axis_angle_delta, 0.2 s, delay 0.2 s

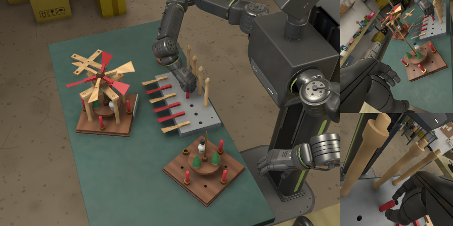R 339 -179 77, 0 0 -100, -60 80 0, 11, tips 13 22 104, 13 55 106, 5 36 62, -8 34 55, -17 33 50. L 295 371 265, 0 0 -100, -71 70 0, 36, tips 12 -15 104, 18 -63 105, 3 -64 105, -10 -64 102, -23 -66 92. Base. Camera 764 866 1233, -21 -62 -75, -94 33 -1

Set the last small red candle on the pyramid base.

right position: 0.0 0.0 -0.9; rotation: 0.04 -0.92 0.39 0.1; gripper: 0.2; thumb: 0.0 0.6 0.0; index: 0.1 -0.9 0.0; middle: 0.0 0.0 0.1; ring: 0.0 -0.1 -0.1; little: 0.0 0.0 0.0
left position: 0.0 0.0 0.0; gripper: 3.6; thumb: 0.0 0.0 0.0; index: 0.0 0.0 0.0; middle: 0.0 0.0 0.0; ring: 0.0 -0.1 0.0
base: 0.0 0.0 0.0
